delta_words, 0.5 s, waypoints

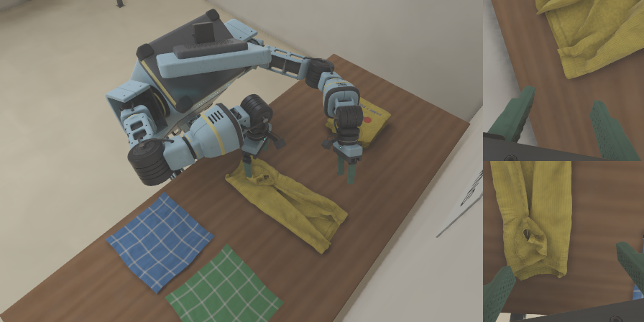R 83 880 681, 8 100 -4, -45 0 -89, 110. L 390 963 686, 10 86 -49, -20 50 84, 61. Base. Camera 1903, 3 79 61, 100 -4 0

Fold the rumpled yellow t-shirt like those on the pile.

R right 39 down 34 near 35 tipnear 1 ccw 5 tipright 6 close 14 L right 2 down 19 near 10 tipnear 2 ccw 12 tipleft 9 close 3 B500500500
